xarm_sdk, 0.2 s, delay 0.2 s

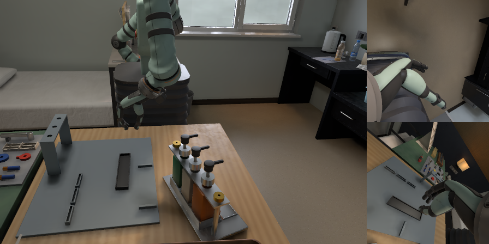R -122 -612 1083, 0 1 -100, -98 22 0, 15, tips 13 26 105, 20 53 105, 5 54 105. L 144 241 811, 82 -57 -10, -7 -27 96, 81, tips 13 10 103, 18 -89 104, 3 -90 105. Base. Camera -93 -1306 1469, 16 87 -47, 99 -16 4
right.set_servo_cartesian([-121.9, -612.3, 1083.0, -179.9, 0.8, -102.8])
right.set_gripper_position(163)
right.move_thumb(12.7, 25.7, 104.5)
right.move_index(20.0, 53.5, 105.0)
right.move_middle(5.4, 53.9, 105.4)
left.set_servo_cartesian([144.3, 240.7, 811.1, 95.7, -14.9, 53.8])
left.set_gripper_position(850)
left.move_thumb(12.7, 10.3, 103.3)
left.move_index(17.8, -89.0, 104.3)
left.move_middle(3.5, -89.5, 105.2)
base.move(0.0, 0.0, 0.0)

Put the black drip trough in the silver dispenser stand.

right.set_servo_cartesian([-137.2, -606.6, 991.9, -180.1, 0.2, -95.2])
right.set_gripper_position(172)
right.move_thumb(12.9, 24.9, 105.1)
right.move_index(20.0, 53.7, 105.0)
right.move_middle(5.3, 54.2, 105.0)
left.set_servo_cartesian([144.8, 239.6, 811.4, 95.8, -14.9, 53.8])
base.move(-0.1, 0.0, 0.0)
